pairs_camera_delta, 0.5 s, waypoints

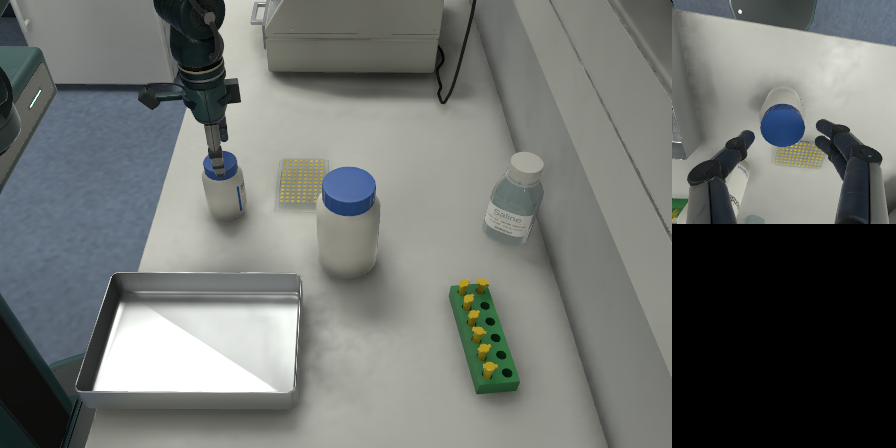R -174 -107 888, 1 68 73, -18 -72 67, 61, tips 0 -37 122, 10 38 123, -10 38 123. Camera 689, 1 -69 -72

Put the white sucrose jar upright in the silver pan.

position x=-1 y=+16 z=+15 grip=-11 thumb thumb_x=+0 thumb_y=+9 thumb_z=-1 index index_x=+0 index_y=-8 index_z=+0 middle middle_x=+0 middle_y=-8 middle_z=+0
